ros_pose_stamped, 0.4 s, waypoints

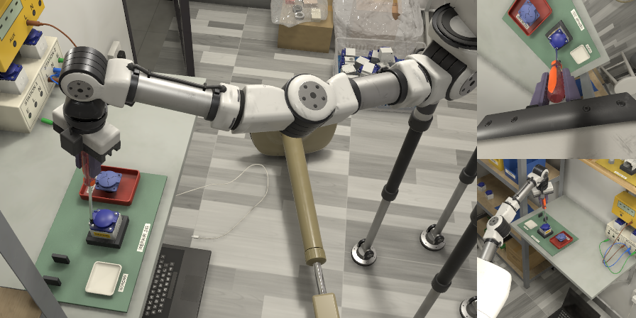R 968 3 263, 18 -2 -98, -62 78 -13, 22. Base. Camera 883 662 1066, -18 -59 -79, -96 29 0
pose: {position: {x: 0.9676, y: 0.0026, z: 0.2626}, orientation: {x: -0.331, y: 0.939, z: -0.040, w: 0.079}}
gripper: {position: 0.0223}
base: {forward: 0.0000, left: 0.0000, turn_left: 0.000}

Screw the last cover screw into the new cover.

pose: {position: {x: 0.9657, y: 0.0038, z: 0.2623}, orientation: {x: -0.703, y: 0.706, z: -0.069, w: 0.054}}
gripper: {position: 0.0003}
base: {forward: -0.0002, left: 0.0002, turn_left: 0.000}
